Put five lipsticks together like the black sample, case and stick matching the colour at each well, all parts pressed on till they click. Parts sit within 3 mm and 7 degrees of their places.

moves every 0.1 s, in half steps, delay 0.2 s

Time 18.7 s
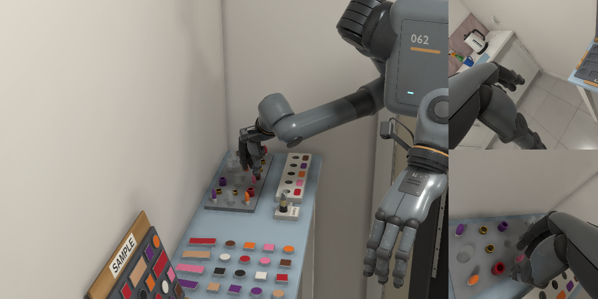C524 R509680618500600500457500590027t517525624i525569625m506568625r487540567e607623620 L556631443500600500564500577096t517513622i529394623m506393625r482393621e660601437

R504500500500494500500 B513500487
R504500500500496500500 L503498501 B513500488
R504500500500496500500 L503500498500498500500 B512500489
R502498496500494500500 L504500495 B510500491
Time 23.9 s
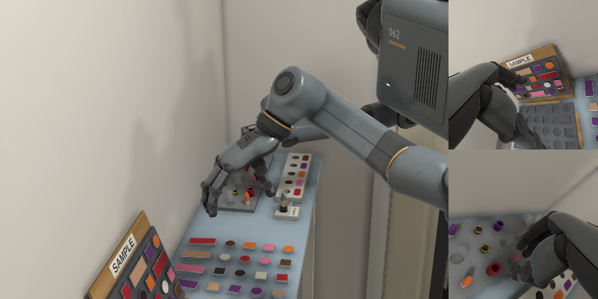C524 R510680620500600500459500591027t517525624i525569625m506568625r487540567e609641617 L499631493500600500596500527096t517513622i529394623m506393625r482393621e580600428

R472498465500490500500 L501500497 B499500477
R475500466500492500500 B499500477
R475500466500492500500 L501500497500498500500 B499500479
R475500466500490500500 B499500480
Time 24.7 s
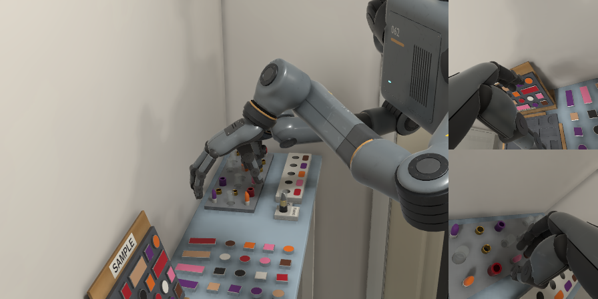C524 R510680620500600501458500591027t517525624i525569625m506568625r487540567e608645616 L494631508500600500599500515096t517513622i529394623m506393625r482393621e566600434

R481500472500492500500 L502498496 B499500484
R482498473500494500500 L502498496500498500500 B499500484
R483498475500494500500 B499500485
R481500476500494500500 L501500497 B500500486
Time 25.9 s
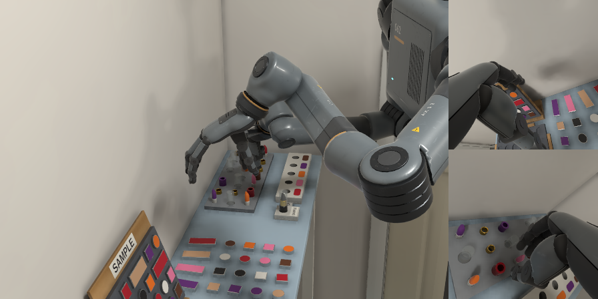C524 R509679618500600500457500590027t517525624i525569625m506568625r487540567e606648615 L492631521500600500600500505096t517513622i529394623m506393625r482393621e555600440

R495500491500498500500 L501500495 B499500497
R496500493500498500500 L501500495 B499500497
R497500495500498500500 L501500495
R498500497 L501500495500498500500
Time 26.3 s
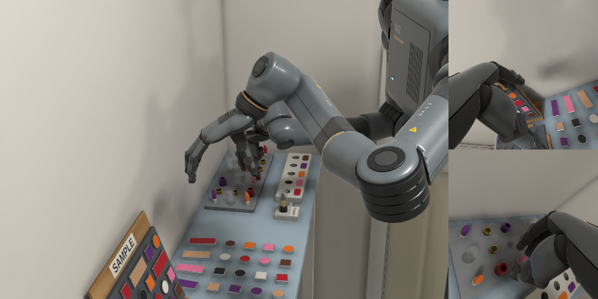C524 R508680617500600500456500590027t517525624i525569625m506568625r487540567e605648615 L492631522500600500600500504096t517513622i529394623m506393625r482393621e554600440

R497500495 L500500496
hold
R499500498500498500500 L501500497
L502500499
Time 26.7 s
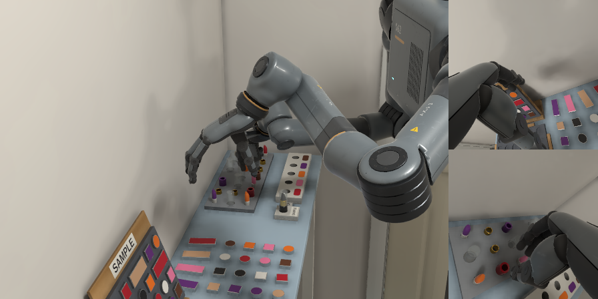C524 R508680616500600500456500590027t517525624i525569625m506568625r487540567e605648614 L492631521500600500600500505096t517513622i529394623m506393625r482393621e554600440

hold
hold
hold
R499530498
R500560496
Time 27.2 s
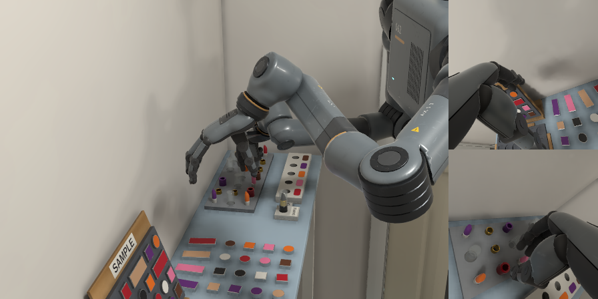C524 R508680616500600500455500589027t517525624i525569625m506568625r487540567e605648615 L492631521500600500600500505096t517513622i529394623m506393625r482393621e555600440

R501566497
R500552500t500504500i500496500m500497500
R500532500t500506500i499494500m500495500
R502514499i499494500m500495500
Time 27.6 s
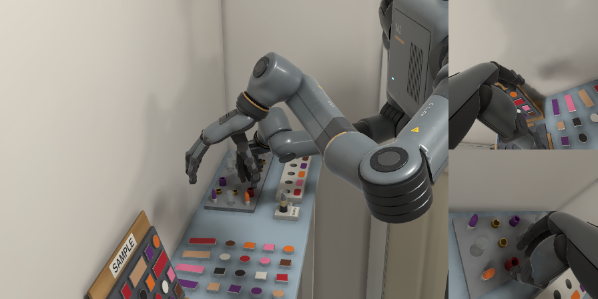C524 R508689615500600500455500589027t517525624i525569625m506568625r487540567e606648614 L492631521500600500600500505096t517513622i529394623m506393625r482393621e555600440

Rt500505500i499494500m500495500
Rt500504500i499494500m500495500
R500500500t500499500m500499500
Rt500505498i500497498m500498498r500500499
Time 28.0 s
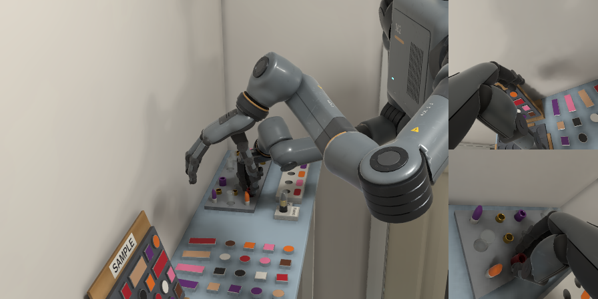C524 R508694615500600500455500589016t517530624i525562625m506563625r487540567e607648614 L492631521500600500600500505096t517513622i529394623m506393625r482393621e555600440

R500498500t501511497i500496498m500496498r500500497
R500484500
R504468500i500496499r500500497
R521464499r500500497e518496508
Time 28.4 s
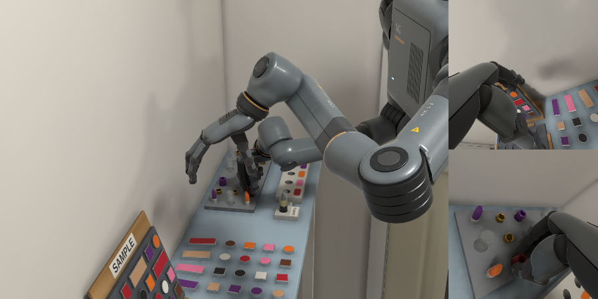C524 R508694615500600500455500589014t517531624i525560625m506562624r487540565e607648614 L492631521500600500600500505096t517513622i529394623m506393625r482393621e555600440

R546472499i500495498m500495498r500500497
R573484498r500500497
R593494496
R590502496t501511497i500494499m500494498r500501497
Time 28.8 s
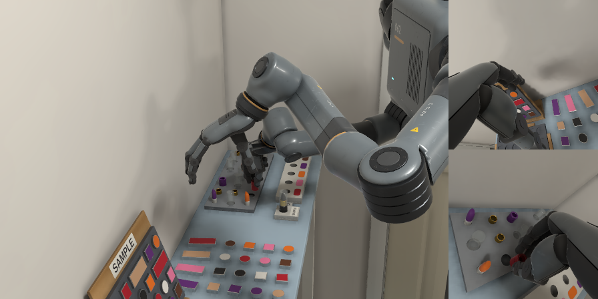C524 R512687615500600500455500589013t517532624i525560625m506562625r487540561e611647615 L492631521500600500600500505096t517513622i529394623m506393625r482393621e555600440

R572506497t501512496i499494498e570472508
R540506497t501511497r500501498
Rt500508498i500495499m500495498r500501499
Rr500501499
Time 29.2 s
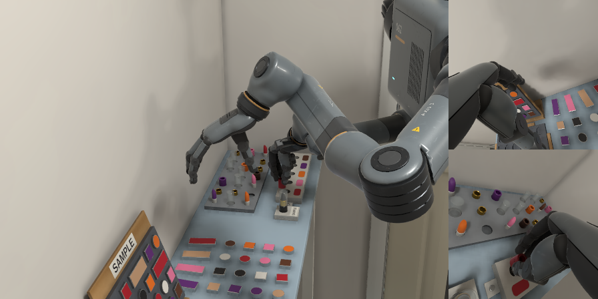C524 R531687615500600500455500589013t517532623i525560625m506562625r487541558e629642616 L492631521500600500600500505096t517513622i529394623m506393625r482393621e555600440

R498500501r500501499
R500500500
R501508502
R499518503
